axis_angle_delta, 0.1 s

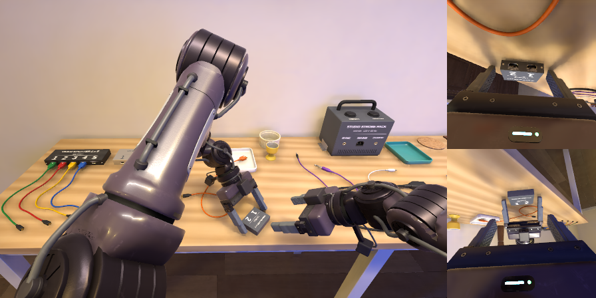R 457 282 945, -18 73 -66, -97 -24 0, 94. L 434 371 859, 15 -62 -77, 97 24 -1, 95. Camera 109 75 1386, 49 67 -56, 80 -60 0

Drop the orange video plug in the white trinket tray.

right position: 0.0 0.0 0.0
left position: -0.1 0.0 0.0; rotation: 0.81 -0.58 0.01 0.4; gripper: 5.5
